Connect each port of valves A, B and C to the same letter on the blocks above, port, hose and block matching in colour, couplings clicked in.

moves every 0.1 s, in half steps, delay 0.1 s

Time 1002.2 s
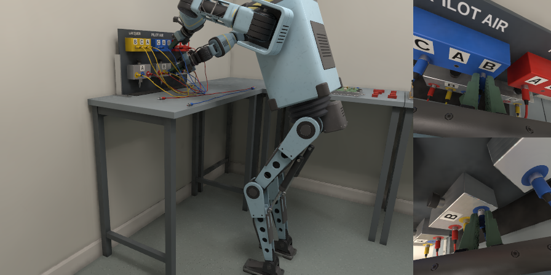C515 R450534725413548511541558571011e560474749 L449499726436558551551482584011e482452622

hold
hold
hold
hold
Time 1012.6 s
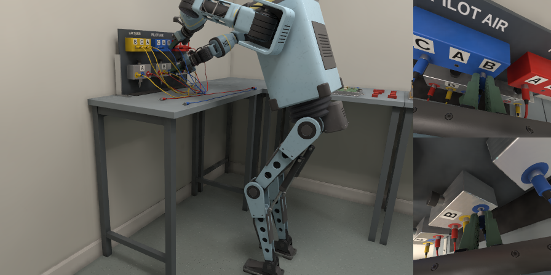C515 R450535724413548510540558571011e560474749 L450499726436558551551483584011e482453622

R464502520
R484500510503504504500
R504498497502502501500
R507498495500500500500
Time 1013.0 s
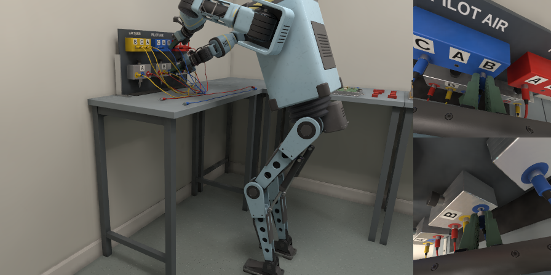C515 R450535724413548510540558571011e560474749 L450499726436558551551482584011e482453622

R507498495 L499500497
hold
hold
hold
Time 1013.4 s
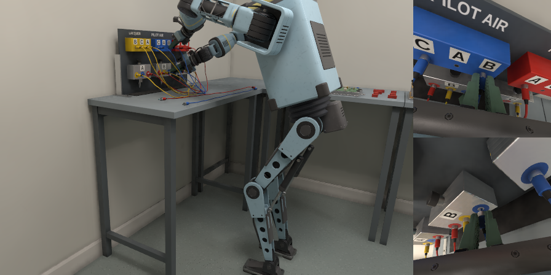C515 R450535724413548510540558571011e561474750 L450499726437558551551482584011e482452622

hold
hold
hold
hold
